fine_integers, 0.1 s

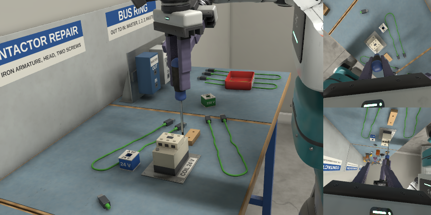R 430 -145 259, 17 89 -42, -98 19 0, 55. L 393 -2 211, 0 0 -100, 72 -69 0, 29. Base. Camera 218 734 478, 27 -88 -40, -96 -26 -7
43006,-14545,25943,-13459,16351,8597,5543,39350,-249,21110,28882,12323,6,2888,0,0,0

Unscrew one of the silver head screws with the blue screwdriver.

43050,-14545,25936,-13455,16368,8594,5543,39449,-255,21010,25208,18726,11,0,3,1,1
